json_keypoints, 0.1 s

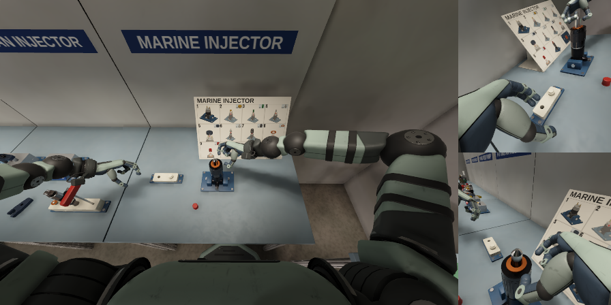R 452 32 171, -30 62 -73, 87 49 5, 24, tips 13 13 91, 13 64 92, 5 37 58, -8 34 52. L 395 377 127, -26 -45 -85, -87 50 0, 46, tips 13 -9 105, 20 -68 106, 5 -68 105, -8 -34 55. Base. Head 0 54. Camera 127 2 677, 58 0 -82, 0 -100 0
{"right": {"points": [488.5, -41.5, 258.1, 432.7, 21.5, 169.7, 471.3, 43.4, 172.1], "thumb": [12.9, 13.3, 90.9], "index": [13.4, 64.1, 92.3], "middle": [5.4, 36.5, 58.2], "ring": [-8.2, 34.2, 51.7]}, "left": {"points": [425.5, 431.4, 229.0, 365.9, 393.3, 126.6, 423.4, 360.6, 126.6], "thumb": [12.6, -9.1, 104.9], "index": [19.8, -68.3, 105.5], "middle": [5.4, -67.5, 105.3], "ring": [-8.1, -34.2, 54.9]}, "base": [0.0, 0.0, 0.000], "head": [0.002, 0.950]}

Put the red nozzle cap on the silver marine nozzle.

{"right": {"points": [495.4, -83.5, 268.1, 433.9, -24.1, 179.4, 482.0, 3.2, 181.7], "thumb": [12.3, 6.8, 92.8], "index": [12.7, 71.5, 93.4], "middle": [5.4, 37.0, 60.9], "ring": [-8.2, 33.7, 54.4]}, "left": {"points": [410.7, 388.8, 206.4, 351.9, 342.8, 107.3, 408.1, 314.0, 107.4], "thumb": [12.6, -10.4, 104.9], "index": [19.9, -66.8, 105.5], "middle": [5.4, -66.9, 105.3], "ring": [-8.1, -34.2, 55.0]}, "base": [-0.1, 0.2, 0.000]}
